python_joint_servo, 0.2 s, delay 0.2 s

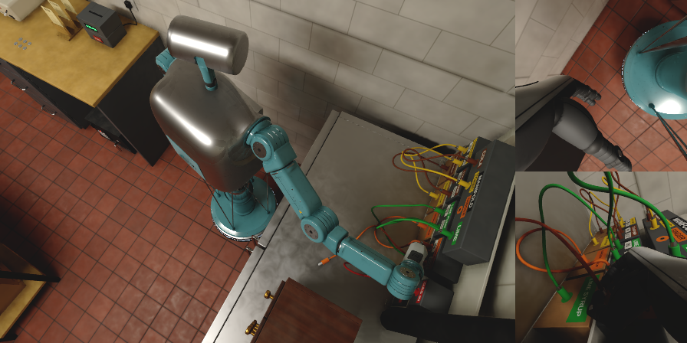R joints -22 58 96 54 67 -94 -94, 120 -809 1214, 22 -35 -91, 96 24 14, 0, tips 19 35 105, 19 56 107, 6 43 66. L joints 5 7 -33 27 17 -40 26, 93 230 658, -75 -4 -66, -65 -16 75, 96, tips 15 12 123, 21 -106 124, 4 -106 125. Torso joints 524. Base. Camera -298 -560 2282, 25 30 -92, 70 -71 -5
right.servo_j([-0.382, 1.015, 1.679, 0.948, 1.168, -1.642, -1.645])
right.gripper.move(0.000)
right.move_thumb(0.019, 0.035, 0.105)
right.move_index(0.019, 0.056, 0.107)
right.move_middle(0.006, 0.043, 0.066)
left.servo_j([0.083, 0.116, -0.579, 0.463, 0.303, -0.694, 0.449])
left.gripper.move(0.096)
left.move_thumb(0.015, 0.012, 0.123)
left.move_index(0.021, -0.106, 0.124)
left.move_middle(0.004, -0.106, 0.125)
torso.move(0.524)
base.move(0.000, 0.000, 0.000)

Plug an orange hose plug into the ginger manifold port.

right.servo_j([-0.408, 1.022, 1.727, 1.011, 1.169, -1.700, -1.586])
right.gripper.move(0.016)
right.move_thumb(0.017, 0.025, 0.107)
right.move_index(0.017, 0.068, 0.108)
right.move_middle(0.006, 0.044, 0.075)
left.servo_j([0.083, 0.116, -0.579, 0.463, 0.302, -0.695, 0.450])
